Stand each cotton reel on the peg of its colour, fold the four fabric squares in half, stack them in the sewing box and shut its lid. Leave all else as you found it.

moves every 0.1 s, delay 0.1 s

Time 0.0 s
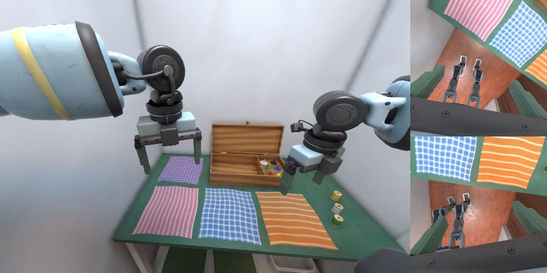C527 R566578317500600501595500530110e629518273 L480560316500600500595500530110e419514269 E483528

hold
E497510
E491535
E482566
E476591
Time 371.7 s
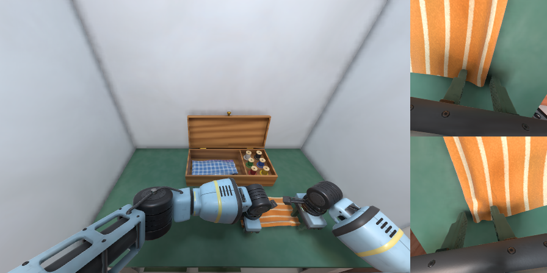C537 R596661307500600500500500600041e625608234 L541664305500600501500501400040e467595289 E500538

hold
hold
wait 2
R500503500
R500506500
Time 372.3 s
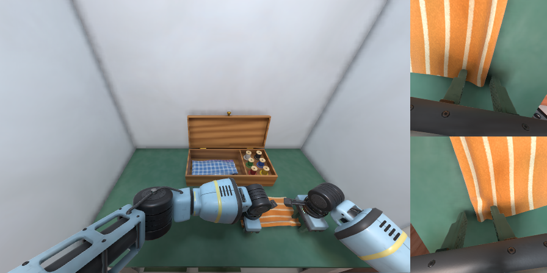C537 R596662306500600500500500600041e625608234 L541664305500600501500501400040e467595289 E500538

R500507500
R500505500
hold
hold
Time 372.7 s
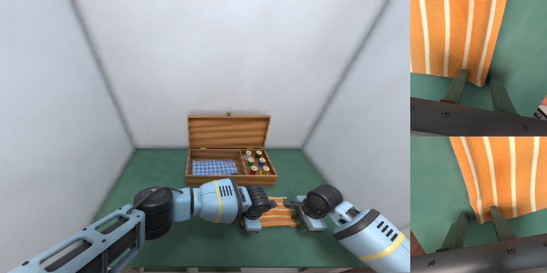C537 R596663306500600501500499600041e625608234 L541664306500600501500501400040e467595289 E500538

R500503503
R499503505
R499503507
R500503507
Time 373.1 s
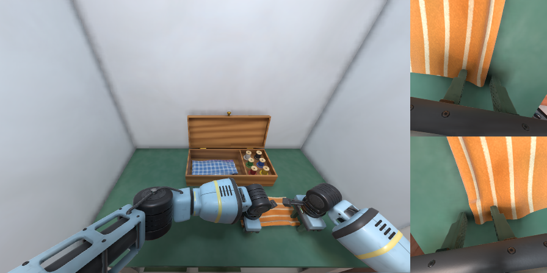C537 R596663308500600501500499600040e624608236 L541664306500600501500501400040e467595289 E500538

hold
R500503502
hold
hold
R500503501499500500495 L499502501499500500495
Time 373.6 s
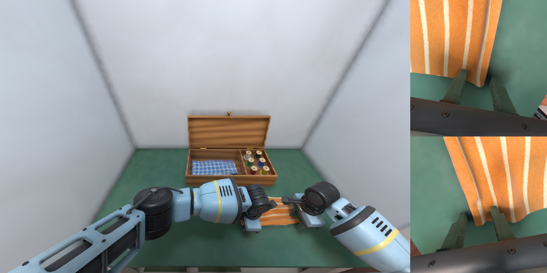C537 R596663309500600501500499600040e623609236 L541664306500600501500501400040e467595289 E500538

hold
R500503500500500500495 L500502500500499500495
hold
R501503499499500500495 L500502499499500501495
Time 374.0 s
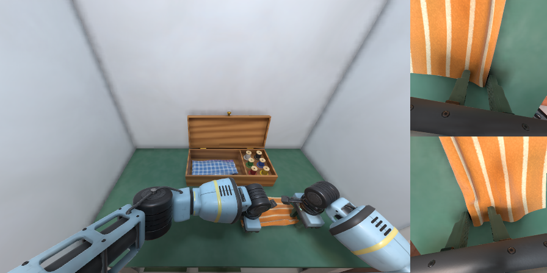C537 R596663309500600501500499600031e623609236 L541664306501600501500501400030e467595289 E500538

hold
R500502499499500500495 L500502499499500500495
hold
R500503498499500500495 L500502499500500500495
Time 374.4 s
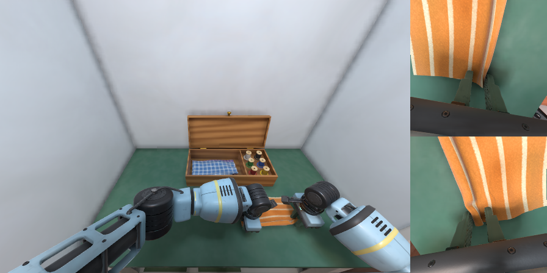C537 R596663309500600501500499600022e623609236 L541664306500600501500501400021e467595289 E500538

hold
hold
hold
R501503499499500500493 L499502500499500500494
